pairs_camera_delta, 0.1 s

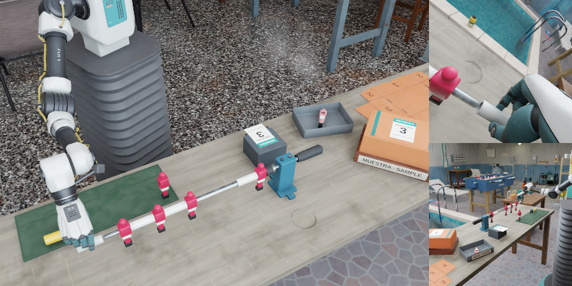R -340 270 1114, 2 74 67, 46 59 -67, 9, tips 15 30 124, 16 63 125, 7 45 63, -10 42 56, -22 42 51. Base. Camera 1060, -2 -74 -67

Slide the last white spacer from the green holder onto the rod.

position x=+20 y=-8 z=+7 rotation rx=-0.4 ry=+0.4 rz=+0.7 grip=-9 thumb thumb_x=+1 thumb_y=+13 thumb_z=-4 index index_x=+2 index_y=-14 index_z=-4 middle middle_x=+0 middle_y=-1 middle_z=+1 ring ring_x=+0 ring_y=+0 ring_z=+0 little little_x=+0 little_y=+0 little_z=+0 | base forward=+0 left=+0 turn_left=+0.0
